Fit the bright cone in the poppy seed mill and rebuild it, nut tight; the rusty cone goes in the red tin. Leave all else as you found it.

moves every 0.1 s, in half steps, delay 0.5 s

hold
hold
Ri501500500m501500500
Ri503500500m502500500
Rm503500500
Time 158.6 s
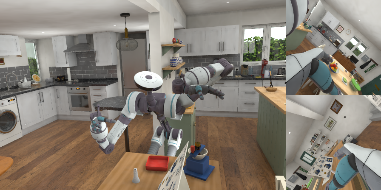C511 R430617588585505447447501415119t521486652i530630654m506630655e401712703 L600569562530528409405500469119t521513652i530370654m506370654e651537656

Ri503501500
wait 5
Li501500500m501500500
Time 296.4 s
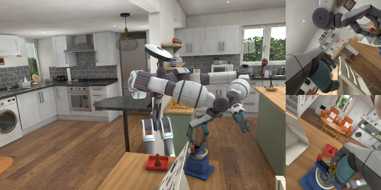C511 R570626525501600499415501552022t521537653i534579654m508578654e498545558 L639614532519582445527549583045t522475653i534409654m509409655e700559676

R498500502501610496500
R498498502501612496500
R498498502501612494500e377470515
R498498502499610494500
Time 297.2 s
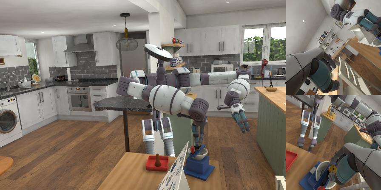C511 R570626524498600499560502580022t521536653i534579654m508578654e463545557 L639613532519581445527549583045t522475653i534409654m509409655e700559676

hold
hold
Rt503513497i499494498m500495498
Rt501504499i500498499m500498499
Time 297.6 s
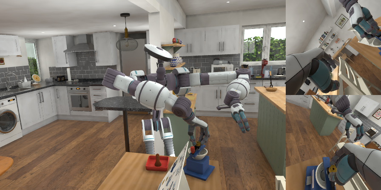C511 R569625524499600500598501520022t520536653i534579654m508578654e450532563 L638613532519581445527549583045t522475653i534409654m509409655e700558676

Rt500499500i500501500m500501500
R502498502500492500500
R502498500500458500500i500501500m500501500
R500502500500422502500t500500499i500501500m500501500
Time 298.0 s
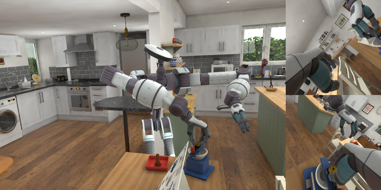C511 R569626524500600499599500516022t520536653i534579654m508578654e449532563 L639613532519581445527549583045t522475653i534409654m509409655e700558676

R500506498502400502500t500498500i500503500m500503500
R502504496502392502500t500494500i500506500m500507500e602550475
R502502498502390502500t501495501m500508500
R504498501499388504500m501505500
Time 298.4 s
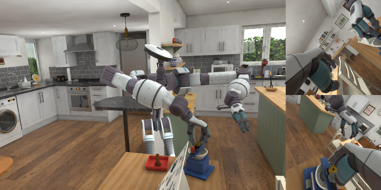C511 R570625525500600499596500530026t520534653i534580654m508580654e450536562 L639613533519581445527549583045t522475653i534409654m509409655e700558676

R502502502499388506500m501501500
R502500500499390506500
R500502500499390506500m500499500e598490508
R502502500499388506500
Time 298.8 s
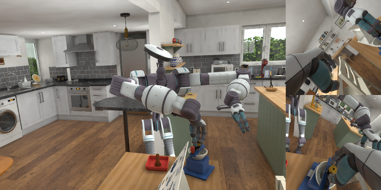C511 R569625524502600499547500588036t520530653i534586654m508586654e468548556 L639614532519582445527549583045t522475653i534409654m509409655e700558676

R502500500497388506500
R502498502498390504500e541454513
R500498502498390504500e528428518
R498498502498388504500
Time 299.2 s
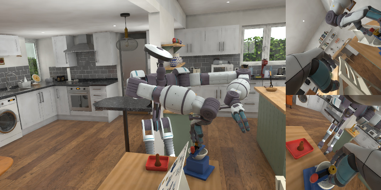C511 R570626524502600500467501594038t521528653i534587654m509587654e490550556 L639613532519582445527549583045t522475653i534409654m509409655e700558676

R498498502498388504500e484440512
R498500500498390502500
R498498500498390502500e443462503
R498502500498388502500
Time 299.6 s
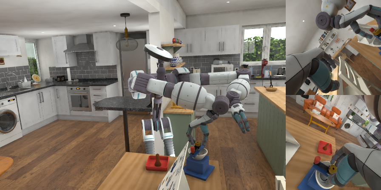C511 R570626524502600500408501539038t521528653i534587654m509587654e499541559 L639614532519582445527549583045t522475653i534409654m509409655e700559676

R498500500498388500500
R498498502500390498500
R498498502500390498500
R496500501500388498500e386492510
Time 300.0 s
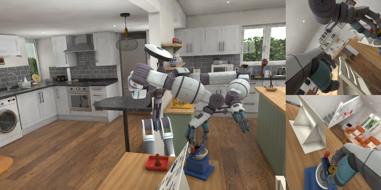C511 R570626525500600500409500458038t521528653i534587654m509587654e492531561 L639613532519581445527549583045t522475653i534409654m509409655e700559676

R496500499500390498500
R496500499501394496500e391510514
R496502501501404496500
R498498500501418496500
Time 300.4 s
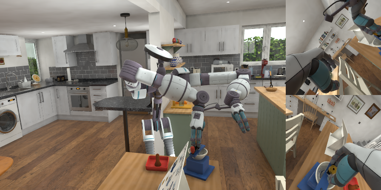C511 R570626525499600500470500405038t521529653i534587654m509587654e473526561 L639613532519581445527549583045t522475653i534409654m509409655e700559676

R498500500502428496500e450504512
R498502498502446496500
R500498498501474496500
hold
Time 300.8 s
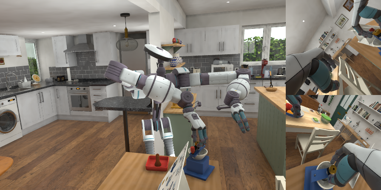C511 R569626525498600499546500411038t521529653i534587654m509587654e452526564 L638614532519581445527549583045t522475653i534409654m509409655e700559676

hold
hold
Rt500504499i500498500m500497500
R500500498t500508499i500495500m500493500
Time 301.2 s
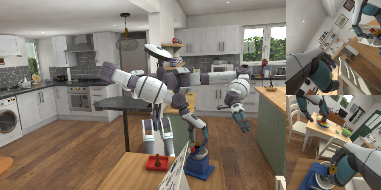C511 R569625525500600499576500435038t521529653i534587654m509587654e445527566 L639613532519581445527549583045t522475653i534409654m509409655e700558676

R500500498500502500500t500511500i500491500m500491500
Ri500491500m500495500
Rt500497500i500496500m500495500
R500502498500506500500t501503499i499500500m500498499
R500504500500534500500t501511497i499497499m500495498e498538488
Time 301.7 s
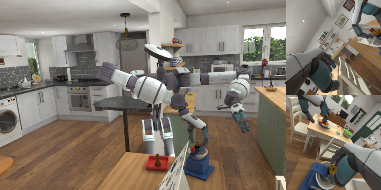C511 R569625525500600499576499435035t521530653i534586654m509586654e445527566 L639613532519581445527549583045t522475653i534409654m509409655e700558676

R500502500500564500500t502519495i499494498m499493497e505566480
R500502500500582500500t503520495i499493498m499492497
R502500498498594500500t502519495i499492498m499490497
R504500501498602502500
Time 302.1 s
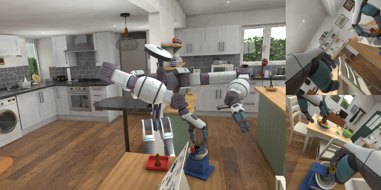C511 R569625524500600499575499434025t521533654i534579655m509579655e445527566 L639613532519581445527549583045t522475653i534409654m509409655e700558676

R502500498498608504500e611494482
R502500496499610504500e619492487
R502500498500612502500e622492493
R502500498499612504500
